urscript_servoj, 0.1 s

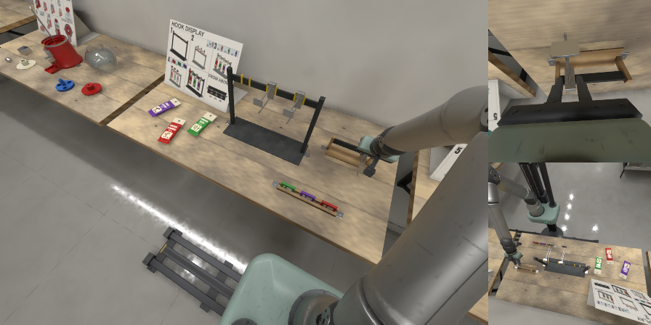R joints 1 29 3 116 -26 4 27, 607 15 91, 51 0 -86, 0 100 0, 26. Torso joints 493. Base. Camera -5 185 693, 49 28 -83, 49 -87 0
servoj([0.0088, 0.5066, 0.0477, 2.0322, -0.4616, 0.0723, 0.4764])
rq_move(195)
set_torso([0.493])
set_base([0.000, 0.000, 0.0000])

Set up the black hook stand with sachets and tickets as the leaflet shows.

servoj([-0.0141, 0.5346, 0.0193, 2.0252, -0.4619, 0.0457, 0.4823])
